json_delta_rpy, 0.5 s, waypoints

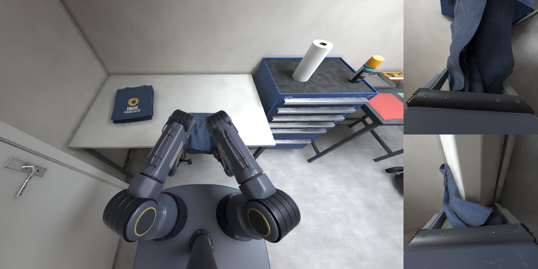R 478 -80 807, 89 38 -27, -29 0 -96, 109. L 479 93 808, 89 -38 -27, -29 0 -96, 105. Base. Head 0 57. Camera 43 0 1587, 54 0 -84, 0 -100 0

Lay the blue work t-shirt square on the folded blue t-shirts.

{"right": {"position": {"x": -29.6, "y": -0.3, "z": 11.9}, "rotation": {"roll": -0.1, "pitch": 0.2, "yaw": 0.0}, "grip": 0.76}, "left": {"position": {"x": -30.6, "y": 0.2, "z": 11.0}, "rotation": {"roll": 0.0, "pitch": 0.1, "yaw": 0.0}, "grip": 0.76}}
